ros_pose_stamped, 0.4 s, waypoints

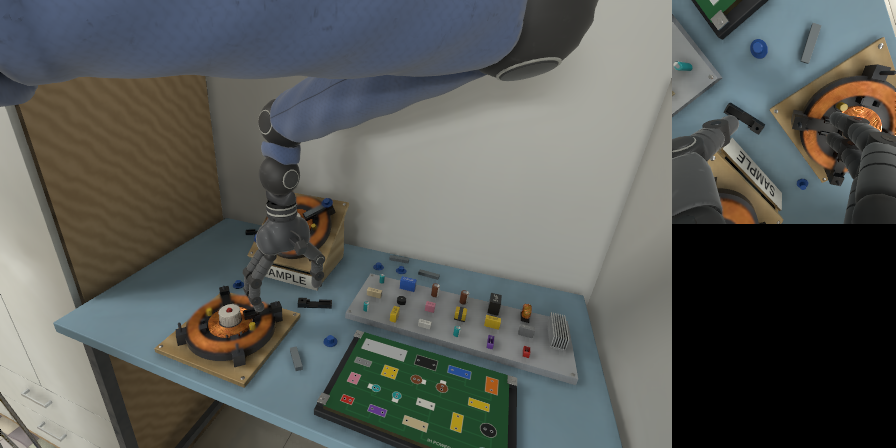R 614 -239 89, 2 0 -100, -89 46 -2, 120, tips 0 -72 176, 15 70 178, -15 71 178. Base. Camera 87 -697 583, 76 48 -44, 54 -84 1
pose: {position: {x: 0.6139, y: -0.2386, z: 0.0888}, orientation: {x: -0.521, y: 0.853, z: -0.006, w: 0.007}}
gripper: {position: 0.1198}
thumb: {thumb_x: 0.0000, thumb_y: -0.0719, thumb_z: 0.1764}
index: {index_x: 0.0152, index_y: 0.0702, index_z: 0.1778}
middle: {middle_x: -0.0152, middle_y: 0.0706, middle_z: 0.1779}
base: {forward: 0.0000, left: 0.0000, turn_left: 0.000}

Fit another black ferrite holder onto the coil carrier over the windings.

pose: {position: {x: 0.6239, y: -0.2456, z: 0.0897}, orientation: {x: -0.296, y: 0.955, z: -0.019, w: 0.010}}
gripper: {position: 0.1199}
thumb: {thumb_x: 0.0000, thumb_y: -0.0715, thumb_z: 0.1764}
index: {index_x: 0.0152, index_y: 0.0705, index_z: 0.1778}
middle: {middle_x: -0.0152, middle_y: 0.0702, middle_z: 0.1779}
